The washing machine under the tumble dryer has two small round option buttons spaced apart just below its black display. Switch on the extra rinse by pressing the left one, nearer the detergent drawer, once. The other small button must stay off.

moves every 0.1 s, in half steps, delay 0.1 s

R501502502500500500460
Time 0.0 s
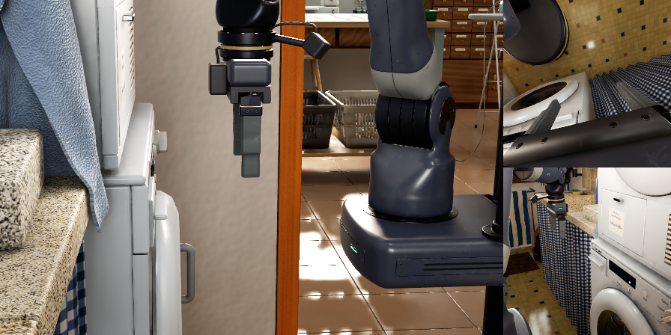C514 R498562502501600500509500400110e545481569

R495506518501500504460
R487512544502498513460
R476518571502498523460
R470522592504498529460
R467524602504496534460
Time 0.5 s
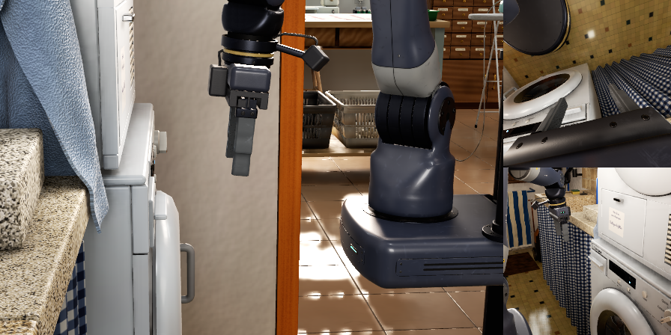C514 R494565513488599501510502401077e548478575

R466526605504496534460
R466526607504498534460
R466524607505498535460
R466524605505496535460
R466524605505496535464
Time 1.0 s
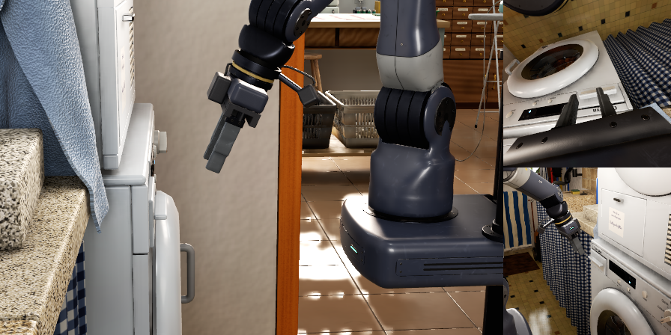C514 R485572542457590504511510401032e558472590

R466522605505498535500
R465520606505498535500
R469520595503498532500
R479516574503498525500
R487512548502498516500
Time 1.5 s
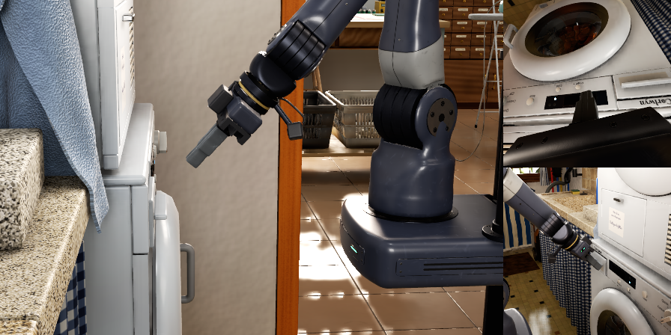C514 R476577569432573505510516402000e562471598

R494506519
hold
hold
hold
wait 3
R498504501
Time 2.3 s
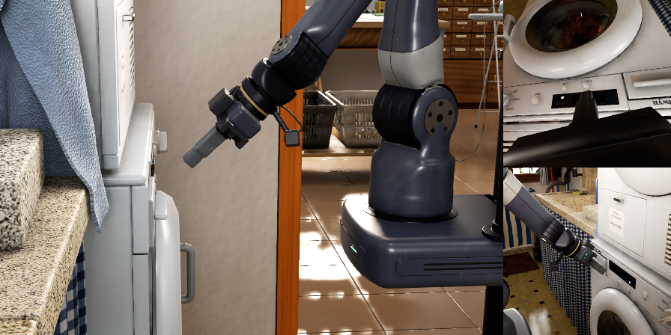C514 R475578573429570505510517402000e562471598

hold
hold
R498504501
R487526506
R475548513
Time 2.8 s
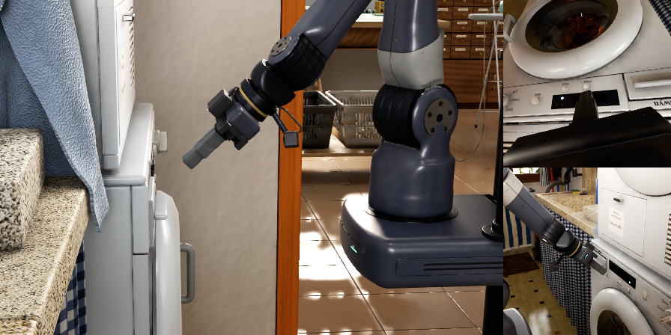C514 R474579573428570505510517402000e561471597

R468556513
R465548510
R466530504
R471512501
R477504499
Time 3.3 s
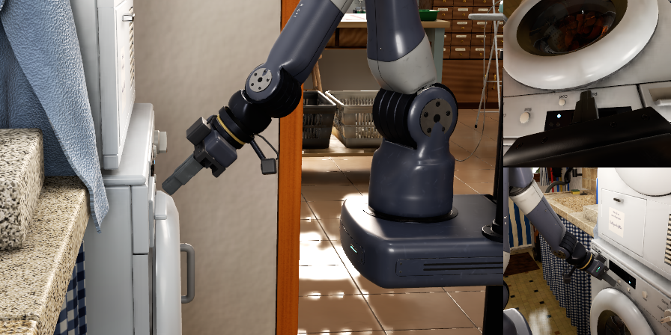C514 R465590576429570505510517402000e545475591

R482502498
R489502498
R493500500
hold
hold
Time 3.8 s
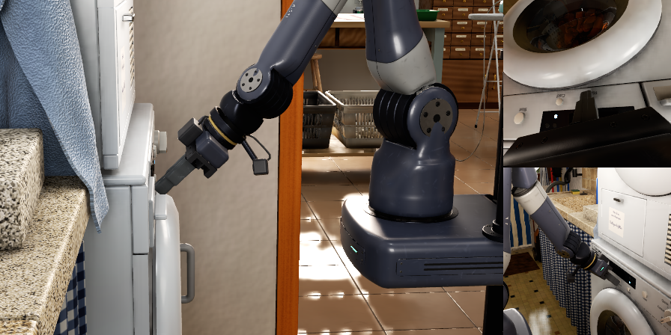C514 R463590575429570505510517402000e542476590

R511502502
R531498502501500502540
R560482502501500502540
R580462499500500500540
R588446499500502500540
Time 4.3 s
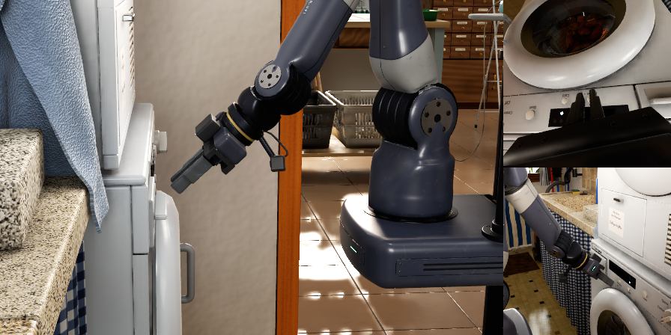C514 R474586576428570505510518402021e554472594

R582440498500500500540
R568448499499500498540
R550460499499500498540
R526480499500500500540
R509496499500500500540
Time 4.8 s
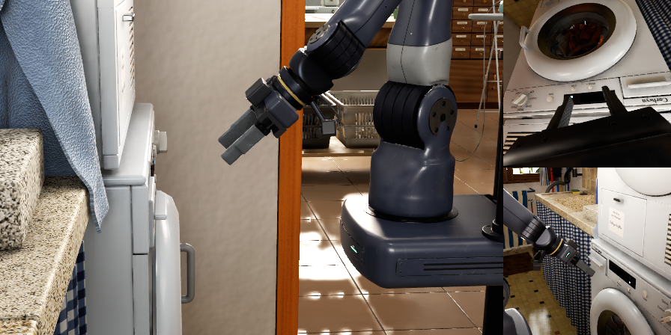C514 R490573575428569505510517402066e577471609

R500502500499500498540
R500502500500500500535
hold
R500502500
hold
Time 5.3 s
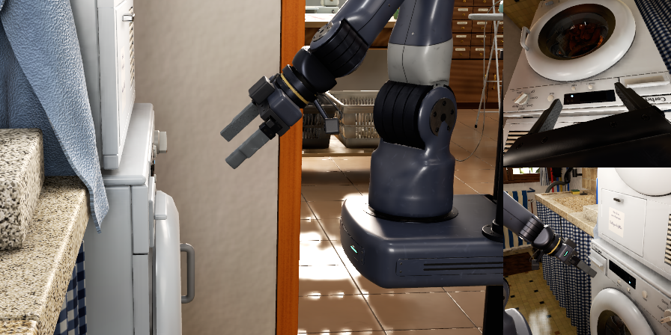C514 R490573575428570505510517402110e577471609

hold
hold
hold
hold
hold
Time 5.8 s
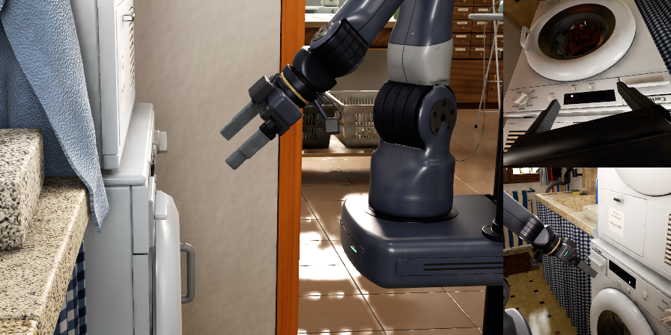C514 R490573575428569505510517402110e577471609

hold
hold
hold
hold
hold
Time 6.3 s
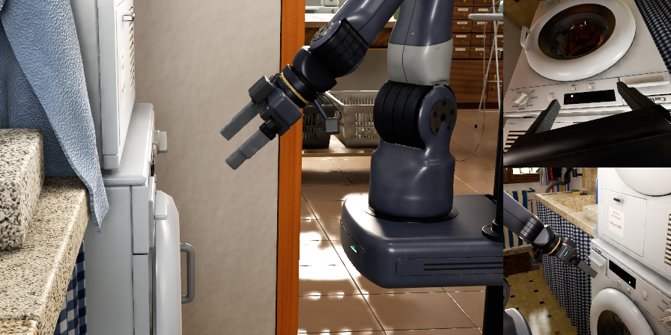C514 R490573575428569505510517402110e577471609

done
